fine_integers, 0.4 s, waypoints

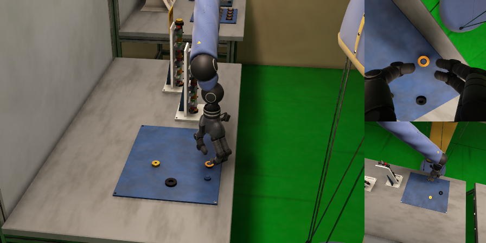R 582 -81 46, 0 0 -100, -59 81 0, 43, tips 0 -33 159, 15 32 160, -15 32 160. Base. Camera 666 1321 1022, 1 -86 -51, -100 -1 0
58177,-8061,4580,-9793,29832,52,4255,0,-3334,15851,1517,3159,15988,-1517,3183,15971,0,0,0

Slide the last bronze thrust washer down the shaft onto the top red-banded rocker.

58415,-8458,1011,-9787,29839,49,4287,0,-3396,15890,1517,3188,15999,-1517,3224,15987,0,2,3
